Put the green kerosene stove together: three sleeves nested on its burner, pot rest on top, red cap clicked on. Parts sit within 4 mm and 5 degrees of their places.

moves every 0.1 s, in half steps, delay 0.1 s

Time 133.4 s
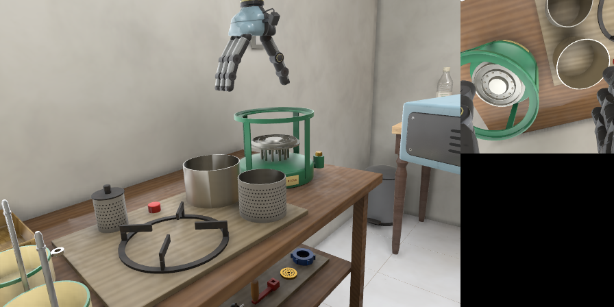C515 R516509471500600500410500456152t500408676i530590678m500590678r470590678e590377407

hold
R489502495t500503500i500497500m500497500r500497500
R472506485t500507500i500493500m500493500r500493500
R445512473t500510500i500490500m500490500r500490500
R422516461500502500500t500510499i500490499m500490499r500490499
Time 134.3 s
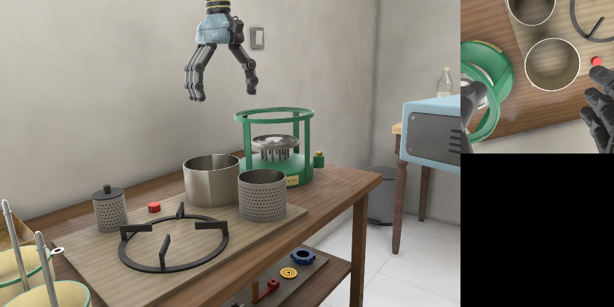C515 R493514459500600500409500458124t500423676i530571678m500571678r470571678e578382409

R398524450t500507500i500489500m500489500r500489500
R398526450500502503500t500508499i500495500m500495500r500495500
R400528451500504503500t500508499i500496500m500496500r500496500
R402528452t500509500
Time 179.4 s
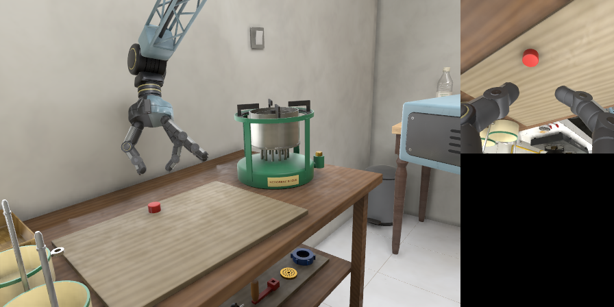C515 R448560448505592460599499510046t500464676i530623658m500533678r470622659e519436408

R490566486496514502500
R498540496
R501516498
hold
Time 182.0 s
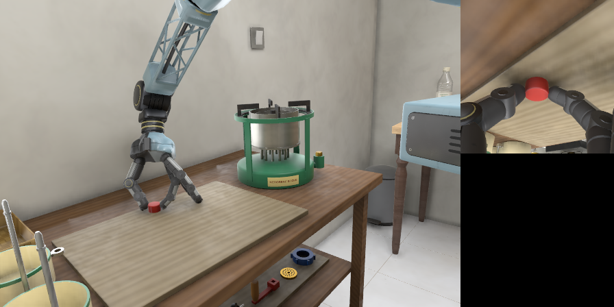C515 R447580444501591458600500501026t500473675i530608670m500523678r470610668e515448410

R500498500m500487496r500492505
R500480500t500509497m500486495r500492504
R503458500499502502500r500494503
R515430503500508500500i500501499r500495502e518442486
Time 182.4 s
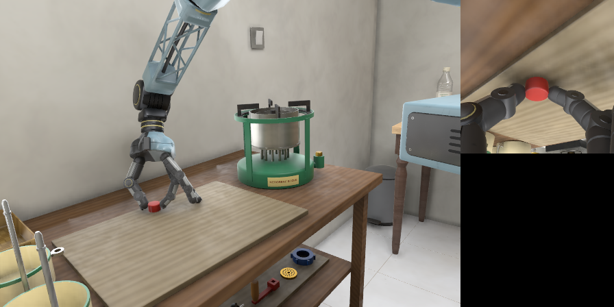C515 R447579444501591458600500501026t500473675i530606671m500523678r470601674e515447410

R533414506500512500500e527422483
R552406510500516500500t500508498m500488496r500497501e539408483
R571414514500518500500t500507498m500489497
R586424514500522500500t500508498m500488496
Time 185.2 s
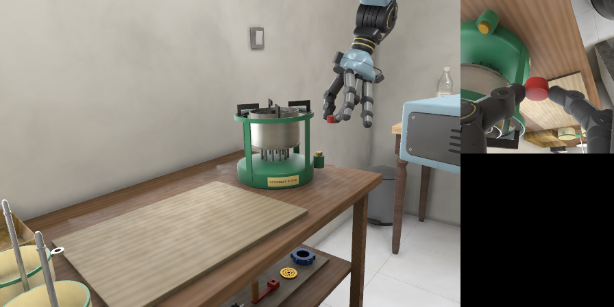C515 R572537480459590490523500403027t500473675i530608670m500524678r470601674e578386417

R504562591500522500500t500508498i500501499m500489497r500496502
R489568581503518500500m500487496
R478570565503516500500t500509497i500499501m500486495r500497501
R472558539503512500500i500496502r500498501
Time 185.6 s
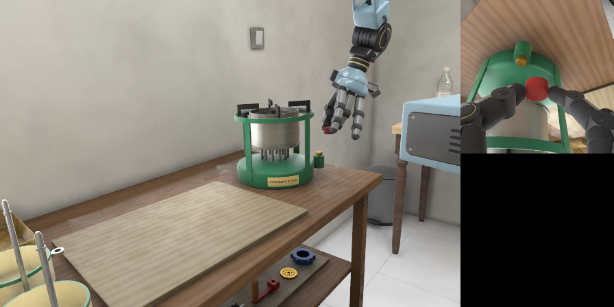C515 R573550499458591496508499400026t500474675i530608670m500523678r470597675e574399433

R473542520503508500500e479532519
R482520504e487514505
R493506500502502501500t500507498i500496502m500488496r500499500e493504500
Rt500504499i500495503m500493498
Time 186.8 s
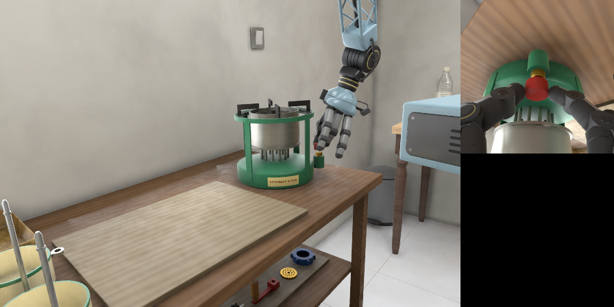C515 R568563504458591499501500400027t500473675i530601673m500524678r470601673e569408440

R501520498
R500514500
R500506500
hold
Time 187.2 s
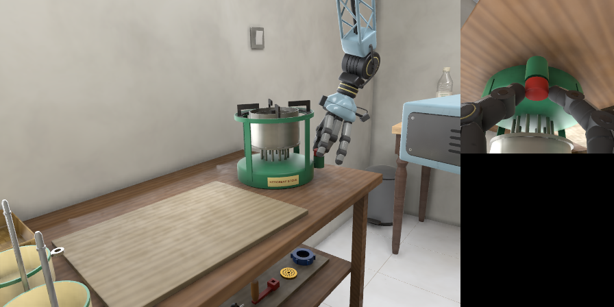C515 R568567504458591499501500400027t500473676i530602673m500524678r470602672e569410442

hold
Rt500502499m500497499
R500498500t500501500m500500501
Rt500499500m500501500
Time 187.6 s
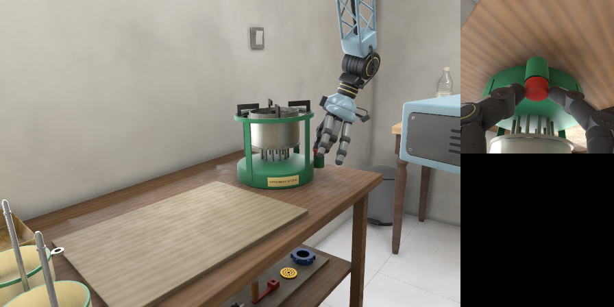C515 R568567504458591499501500400027t500473675i530602673m500524678r470602672e569411442

hold
Rt500499500m500501499
R500498500t500498500
R500488500t500496500m500503500
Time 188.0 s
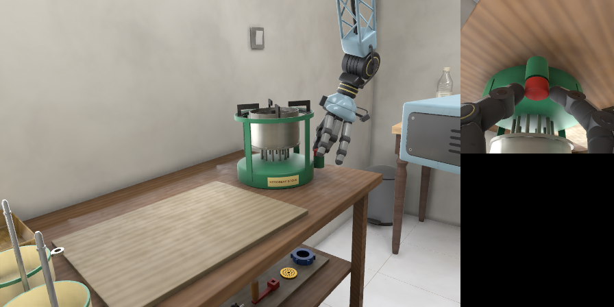C515 R568567504458591499501500400030t500472676i530602673m500525678r470602672e569410442

R501476498t500497500
R501472498i500510494m500503500r500510494
R500478500i500516490r500513492
R500488500i500516489r500513492
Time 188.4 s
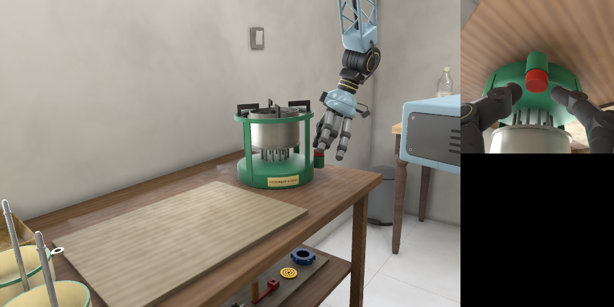C515 R568563504458591500501500400036t500468676i530605671m500528678r470604671e570408440

Ri500511491r500510493
Ri500506495r500509494
Rr500508494
Rt500501500i500506495m500499500r500505496
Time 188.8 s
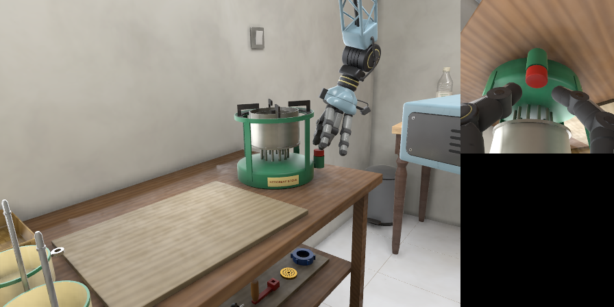C515 R568562504458591499501500400037t500468676i530619662m500529678r470620661e570407439

Rt500505500m500496500
hold
Rt500505500m500496500
Rt500505500m500496500
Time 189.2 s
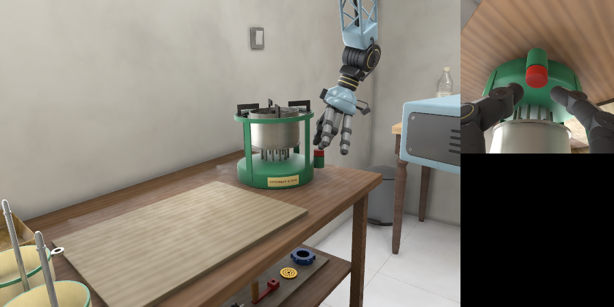C515 R568562504458591499501500400031t500471676i530623658m500526678r470624657e570407439

Rt500505500m500496500
Rt500505500m500496500
Rt500505500m500496500
Rt500504500m500496500
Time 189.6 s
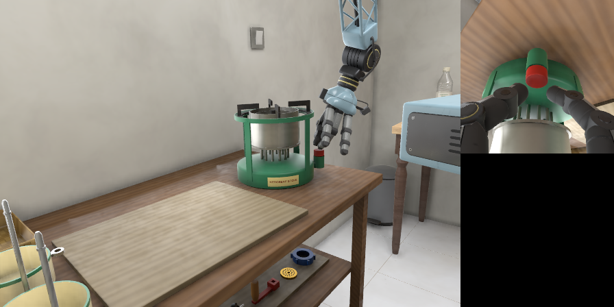C515 R568562504458591499501500400021t500477676i530623658m500522678r470624657e570407439

Rt500504500m500496500
Rt500504500m500496500
Rt500504500m500496500
Rt500504500m500496500
Rt500504500m500496500
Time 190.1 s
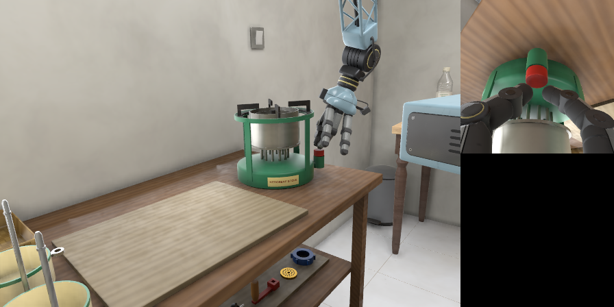C515 R568562504458591499501500400010t500483676i530623658m500516678r470624657e570407439

Rt500504500m500496500
Rt500504500m500496500
Rt500504500m500496500
Rt500504500m500496500
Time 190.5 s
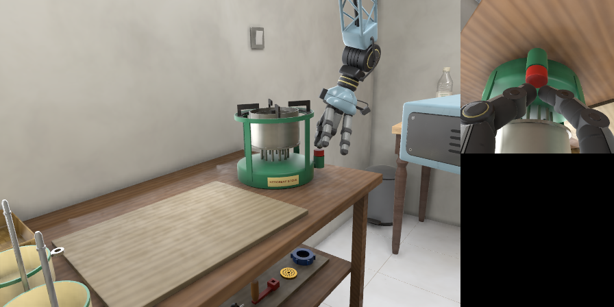C515 R568562504458591499501500400000t500488676i530623658m500510678r470624657e570407439

R500502500t500502499i500501499m500496498
R500506500t500508496i500498501m500487494r500497502
R500512500t500504499i500491508m500494498r500490508
R500514500t500503499i500493506m500496499r500493506
R500514500i500497502r500492506
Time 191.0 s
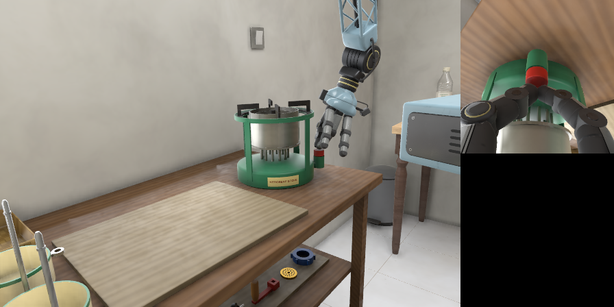C515 R568563504458591499501500400000t500490675i530618663m500509677r470620661e570408440

R501518498t500508497i500500499m500486494
R501520498t500515493i500499500m500476488r500496503
R501522498t500517492i500499500m500472485r500493505
R500522497i500499500r500492505
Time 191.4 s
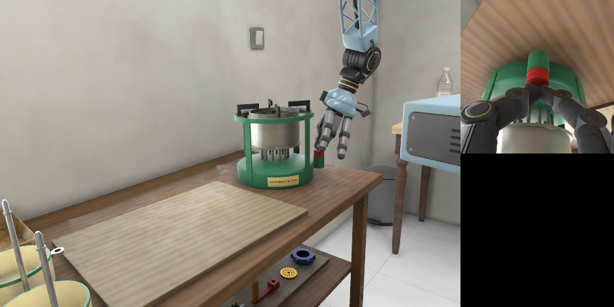C515 R568563504457590500501501400000t500491675i530611668m500508677r470613667e570408440

hold
Ri500502499r500495503
Rr500494503
Rr500494503
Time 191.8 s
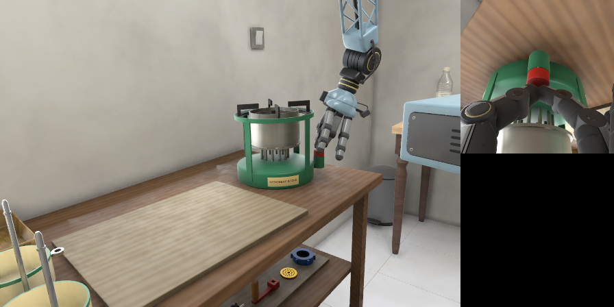C515 R568563504457590500501501400000t500491674i530605672m500508677r470605672e570408440

Rm500473486r500496502
R501512496t500511495i500505496m500480490r500505497
R501502496t500502499i500510493m500493497r500516490
R500494497t500492501m500506500r500522485
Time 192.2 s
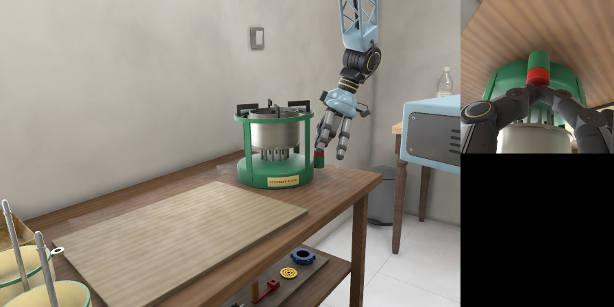C515 R568563504457590500501501400000t500491674i530608670m500508677r470602673e570408440

R501490498t500495502i500517486m500503501r500517488
Rt500494501i500512490m500506501r500511491
Rt500492501m500508501
Rt500490500m500510500
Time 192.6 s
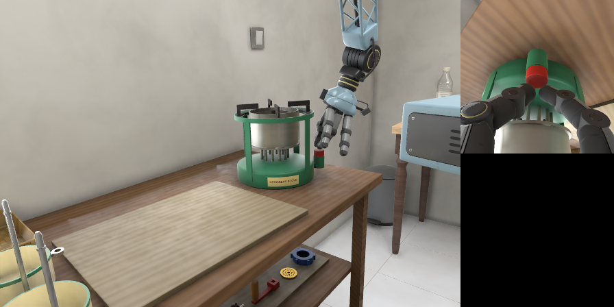C515 R568562504458591499501500400005t500485676i530622659m500513678r470623658e571407439

Rt500489500m500511500
Rt500488500m500511500
Rt500489500m500510500
Rm500507500
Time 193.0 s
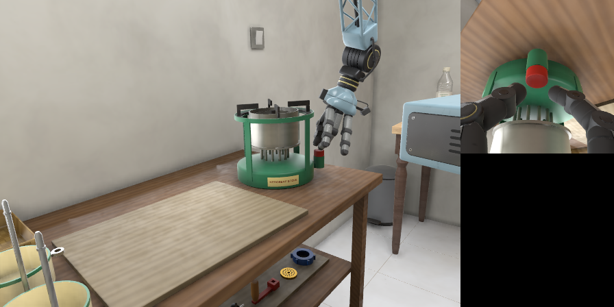C515 R568562504458591499501500400031t500472676i530624658m500526678r470624657e571407439

hold
hold
R500502500
R499512502e491512506
R500524503t500502500m500498500
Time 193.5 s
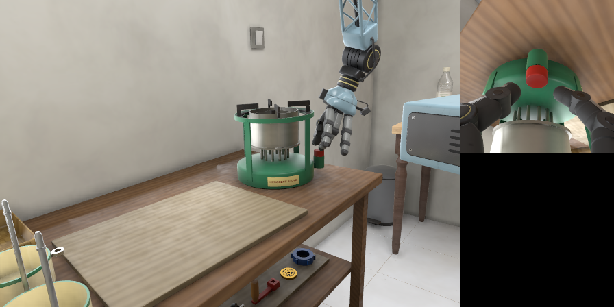C515 R568562504458591499501500400041t500467676i530624658m500531678r470624657e570407439

R500532500t500506500m500495500
R500528500t500509500m500491500
R500516500t500507500m500494500
Rt500504499i500499500m500495499r500498502
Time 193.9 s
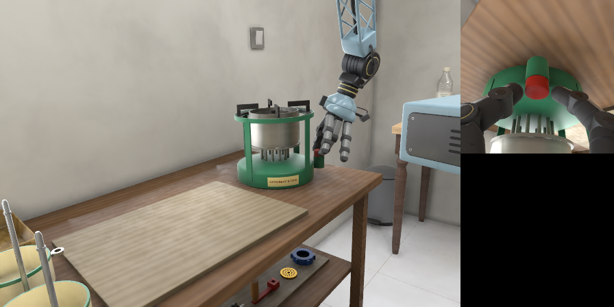C515 R568567504458591499501500400032t500471676i530624658m500527678r470624657e569411442

Rt500505498i500496503m500491497r500494505
Rt500507498i500493506m500488496r500493506
Ri500493506r500492506
Rt500508498i500494504m500488497r500492506
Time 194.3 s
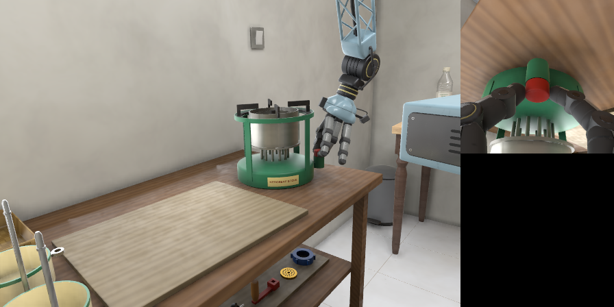C515 R568568504458591499501500400027t500474676i530617664m500524678r470620661e569411443

Ri500495504r500492506
Ri500495503r500492505
Ri500494504r500492505
Rr500492505
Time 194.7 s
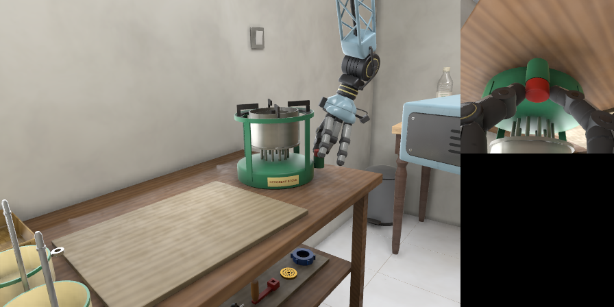C515 R568568504458591499501500400026t500474676i530610669m500524678r470610668e569411443

R502498501i500495503r500492505
Ri500497501r500492504
hold
Rt500507498i500497501m500488496r500495502
